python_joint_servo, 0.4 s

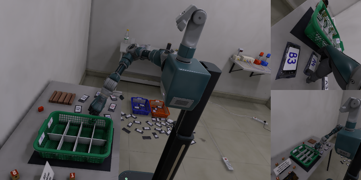R joints 68 58 -109 115 44 -24 -5, 438 -102 21, 30 -6 -95, 21 98 0, 72, tips 15 -12 123, 15 106 124, 6 44 74, -10 40 66, -21 39 60. Torso joints 766. Base. Camera 371 823 784, -13 -86 -49, -98 4 21
arm.servo_j([1.194, 1.005, -1.898, 2.006, 0.777, -0.419, -0.085])
arm.gripper.move(0.072)
arm.move_thumb(0.015, -0.012, 0.123)
arm.move_index(0.015, 0.106, 0.124)
arm.move_middle(0.006, 0.044, 0.074)
arm.move_ring(-0.010, 0.040, 0.066)
arm.move_little(-0.021, 0.039, 0.060)
torso.move(0.766)
base.move(0.000, 0.000, 0.000)

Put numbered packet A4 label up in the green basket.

arm.servo_j([1.174, 0.998, -1.892, 1.992, 0.760, -0.411, -0.080])
arm.gripper.move(0.069)
arm.move_thumb(0.015, -0.009, 0.124)
arm.move_index(0.015, 0.103, 0.125)
